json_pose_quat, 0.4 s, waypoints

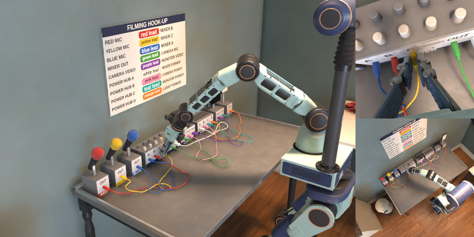R 672 241 56, 50 0 -86, 0 -100 0, 13. Base. Camera -371 1453 899, 57 -73 -39, -79 -61 -3
{"arm": {"position": [0.672, 0.241, 0.056], "rotation": [0.000, 0.965, 0.000, 0.261], "gripper": 0.013}, "base": [0.000, 0.000, 0.000]}

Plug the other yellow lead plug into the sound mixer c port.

{"arm": {"position": [0.671, 0.241, 0.056], "rotation": [-0.001, 0.966, -0.001, 0.259], "gripper": 0.040}}
